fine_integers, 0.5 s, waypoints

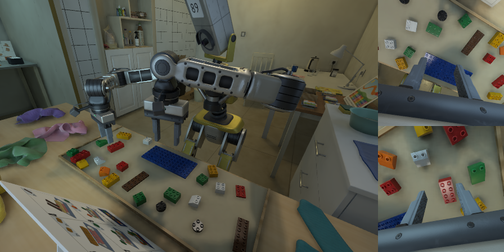R 456 -282 90, 1 0 -100, -20 -98 0, 54. L 466 41 211, 0 0 -100, 23 -97 0, 51. Base. Camera 802 302 493, -76 -43 -49, -51 86 5
45569,-28199,8981,-31239,3173,-89,5373,46585,4073,21058,31209,3596,40,5055,0,0,0

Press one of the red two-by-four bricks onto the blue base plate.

42095,-28514,6057,-31275,2513,36,4614,46794,9713,13636,27909,14452,32,4608,-4,1,-3
